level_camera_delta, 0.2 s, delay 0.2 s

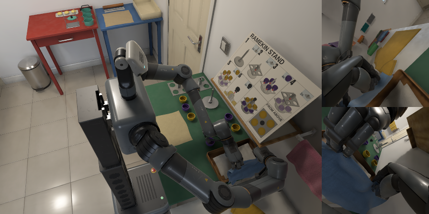R 509 1036 510, 34 92 20, -29 -10 95, 0, tips 19 47 120, 25 60 125, 6 56 124, -13 51 121. L 365 1043 467, 29 94 -18, -27 26 93, 0, tips 15 -48 119, 24 -52 124, 6 -53 123, -13 -49 121. Base. Camera 1148, -1 77 64, 100 1 0

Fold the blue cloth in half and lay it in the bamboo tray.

R491521523494506503500t502519490i498481492m500492496r500500500 L490521530509507507500t505483491i499516492m500506497r500500500
